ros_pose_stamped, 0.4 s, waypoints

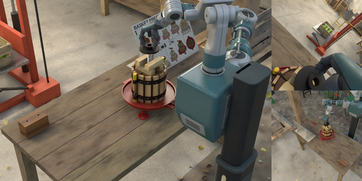R 512 -186 330, 0 1 -100, 98 18 0, 33, tips 15 23 124, 24 70 125, 6 71 125, -10 43 56, -22 42 51. Base. Camera -572 988 1258, 57 -57 -59, -71 -71 0
pose: {position: {x: 0.5124, y: -0.1857, z: 0.3295}, orientation: {x: -0.639, y: -0.769, z: -0.003, w: 0.004}}
gripper: {position: 0.0327}
thumb: {thumb_x: 0.0151, thumb_y: 0.0227, thumb_z: 0.1241}
index: {index_x: 0.0238, index_y: 0.0701, index_z: 0.1252}
middle: {middle_x: 0.0062, middle_y: 0.0706, middle_z: 0.1250}
ring: {ring_x: -0.0099, ring_y: 0.0427, ring_z: 0.0561}
little: {little_x: -0.0219, little_y: 0.0421, little_z: 0.0505}
base: {forward: 0.0000, left: 0.0000, turn_left: 0.000}

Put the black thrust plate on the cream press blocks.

pose: {position: {x: 0.5124, y: -0.1857, z: 0.3095}, orientation: {x: -0.639, y: -0.769, z: -0.008, w: 0.006}}
gripper: {position: 0.0191}
thumb: {thumb_x: 0.0175, thumb_y: 0.0416, thumb_z: 0.1199}
index: {index_x: 0.0224, index_y: 0.0602, index_z: 0.1228}
middle: {middle_x: 0.0059, middle_y: 0.0624, middle_z: 0.1225}
ring: {ring_x: -0.0100, ring_y: 0.0429, ring_z: 0.0560}
little: {little_x: -0.0216, little_y: 0.0421, little_z: 0.0504}
base: {forward: 0.0005, left: -0.0005, turn_left: 0.000}
